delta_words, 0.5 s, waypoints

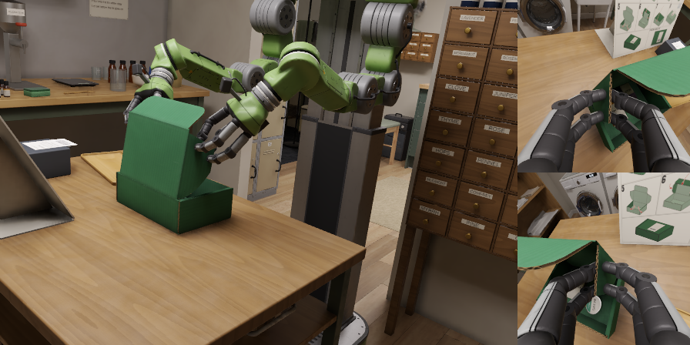R -255 249 1055, -12 64 -76, -88 29 38, 0, tips 18 -9 146, 18 5 143, -18 6 143, -18 -8 145. L -86 243 899, -68 73 -7, -33 -22 92, 0, tips 18 10 145, 18 -4 143, -18 -6 144, -18 7 145. Base. Camera 1277, 3 30 96, 100 -9 0

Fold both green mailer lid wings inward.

R left 14 down 29 near 5 tipnear 22 cw 3 tipleft 7t500518490i500482490m500481492r500525485 L left 29 down 16 away 14 tipaway 1 ccw 16 tipleft 18t500483491i500517491m500521489r500477486
